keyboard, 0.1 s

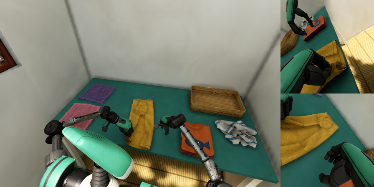R 124 736 546, 0 100 -2, -23 2 97, 40, tips 15 20 124, 21 74 125, 4 74 125, -13 75 122, -27 77 110. L -115 788 556, 5 100 0, -99 5 9, 0, tips 18 -51 120, 21 -60 127, 4 -52 124, -13 -50 122, -28 -52 110. Base. Camera 1651, -2 62 78, 100 4 0

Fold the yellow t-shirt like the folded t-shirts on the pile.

R> x1 L> d2 f4 j3
